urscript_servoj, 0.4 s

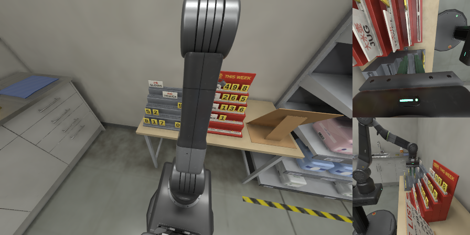R joints -3 26 89 0 65 92, 510 -45 227, 0 0 -100, -100 -1 0, 18. Torso joints 460. Base. Camera -90 14 702, 67 12 -73, 18 -98 0
servoj([-0.0472, 0.4508, 1.5609, -0.0052, 1.1318, 1.6144])
rq_move(214)
set_torso([0.460])
set_base([0.000, 0.000, 0.0000])

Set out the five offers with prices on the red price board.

servoj([-0.2633, 0.4621, 1.5820, 0.0016, 1.0983, 1.8271])
set_base([0.000, 0.000, -0.0001])
